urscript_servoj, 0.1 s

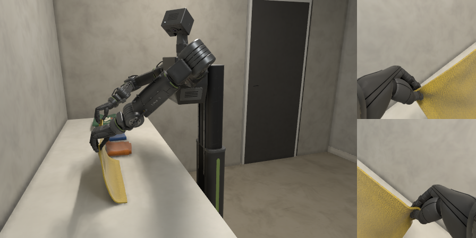R joints 64 49 -87 127 15 -63 87, 494 -76 1047, 25 25 -94, 95 13 29, 0, tips 12 34 104, 19 43 106, 3 41 106, -11 38 102, -23 40 92. L joints -37 110 1 115 136 9 -24, 494 329 1048, 24 -30 -92, -94 15 -29, 0, tips 11 -32 105, 18 -43 106, 4 -42 106, -10 -38 102, -23 -40 92. Torso joints 843. Base. Camera 449 1268 1372, -27 -93 -24, -96 28 -2
servoj([1.1200, 0.8590, -1.5109, 2.2180, 0.2613, -1.0919, 1.5198]) # right
rq_move(255) # right
set_thumb([0.012, 0.034, 0.104]) # right
set_index([0.019, 0.043, 0.106]) # right
set_middle([0.003, 0.041, 0.106]) # right
set_ring([-0.011, 0.038, 0.102]) # right
set_little([-0.023, 0.040, 0.092]) # right
servoj([-0.6487, 1.9241, 0.0180, 2.0004, 2.3823, 0.1610, -0.4153]) # left
rq_move(255) # left
set_thumb([0.011, -0.032, 0.105]) # left
set_index([0.018, -0.043, 0.106]) # left
set_middle([0.004, -0.042, 0.106]) # left
set_ring([-0.010, -0.038, 0.102]) # left
set_little([-0.023, -0.040, 0.092]) # left
set_torso([0.843])
set_base([0.000, 0.000, 0.0000])

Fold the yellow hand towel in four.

servoj([1.1122, 0.8807, -1.5317, 2.2876, 0.2294, -1.1344, 1.5511]) # right
set_thumb([0.020, 0.073, 0.078]) # right
set_index([0.015, 0.019, 0.092]) # right
set_middle([0.005, 0.027, 0.097]) # right
set_ring([-0.011, 0.039, 0.103]) # right
set_little([-0.023, 0.040, 0.091]) # right
servoj([-0.5026, 1.9068, -0.1419, 2.0638, 2.3737, 0.1764, -0.4343]) # left
set_thumb([0.019, -0.074, 0.078]) # left
set_index([0.015, -0.020, 0.093]) # left
set_middle([0.004, -0.028, 0.098]) # left
set_ring([-0.010, -0.039, 0.102]) # left
set_base([0.014, 0.000, 0.0000])
